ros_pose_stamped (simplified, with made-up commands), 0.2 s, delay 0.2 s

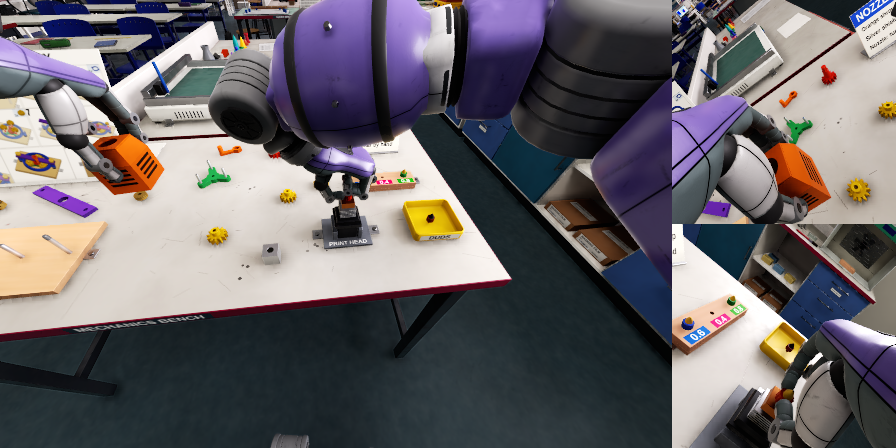R 505 23 95, 3 -8 -100, 36 -93 9, 3, tips 17 33 106, 19 59 108, 7 44 63, -10 42 56. L 427 320 206, 0 0 -100, -97 -24 0, 45, tips 16 -18 125, 24 -78 126, 6 -78 125, -10 -44 55. Camera 196 9 378, 66 8 -75, 12 -99 0
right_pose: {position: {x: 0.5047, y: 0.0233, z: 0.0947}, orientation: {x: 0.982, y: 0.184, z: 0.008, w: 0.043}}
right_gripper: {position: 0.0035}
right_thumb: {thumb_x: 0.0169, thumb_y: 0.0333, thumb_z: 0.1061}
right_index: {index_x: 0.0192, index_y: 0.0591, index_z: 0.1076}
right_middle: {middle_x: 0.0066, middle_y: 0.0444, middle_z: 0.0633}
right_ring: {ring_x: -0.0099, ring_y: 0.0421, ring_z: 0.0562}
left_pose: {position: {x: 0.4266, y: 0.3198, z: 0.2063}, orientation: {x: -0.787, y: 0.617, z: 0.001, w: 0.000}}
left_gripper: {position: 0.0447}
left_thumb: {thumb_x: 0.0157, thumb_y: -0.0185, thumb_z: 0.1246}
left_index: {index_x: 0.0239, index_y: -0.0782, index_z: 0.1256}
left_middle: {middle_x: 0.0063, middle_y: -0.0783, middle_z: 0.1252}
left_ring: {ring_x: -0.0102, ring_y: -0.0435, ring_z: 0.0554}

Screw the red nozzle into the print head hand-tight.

right_pose: {position: {x: 0.5032, y: 0.0241, z: 0.0948}, orientation: {x: 0.999, y: -0.003, z: 0.000, w: 0.045}}
right_gripper: {position: 0.0052}
right_thumb: {thumb_x: 0.0172, thumb_y: 0.0317, thumb_z: 0.1062}
right_index: {index_x: 0.0189, index_y: 0.0607, index_z: 0.1078}
right_middle: {middle_x: 0.0066, middle_y: 0.0439, middle_z: 0.0633}
right_ring: {ring_x: -0.0098, ring_y: 0.0413, ring_z: 0.0568}
left_pose: {position: {x: 0.4267, y: 0.3197, z: 0.2070}, orientation: {x: -0.787, y: 0.617, z: 0.000, w: 0.000}}
left_gripper: {position: 0.0294}
left_thumb: {thumb_x: 0.0172, thumb_y: -0.0375, thumb_z: 0.1211}
left_index: {index_x: 0.0230, index_y: -0.0683, index_z: 0.1244}
left_middle: {middle_x: 0.0059, middle_y: -0.0701, middle_z: 0.1232}
left_ring: {ring_x: -0.0101, ring_y: -0.0436, ring_z: 0.0553}
